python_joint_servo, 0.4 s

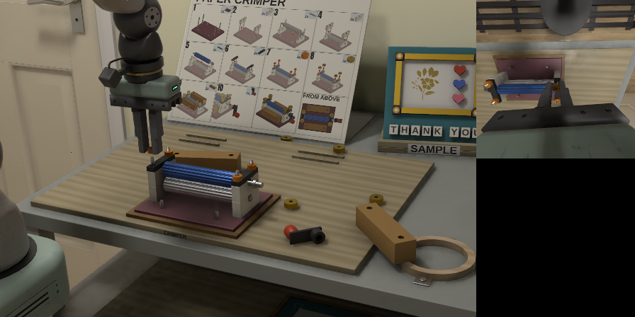R joints 16 4 0 134 0 41 -20, 362 -90 128, 0 0 -100, -8 100 0, 15. Torso joints 470. Camera -659 -831 611, 81 45 -38, 47 -88 -5
arm.servo_j([0.276, 0.078, 0.004, 2.340, -0.001, 0.723, -0.348])
arm.gripper.move(0.015)
torso.move(0.470)

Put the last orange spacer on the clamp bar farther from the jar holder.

arm.servo_j([0.270, 0.085, 0.009, 2.338, 0.004, 0.718, -0.341])
arm.gripper.move(0.011)
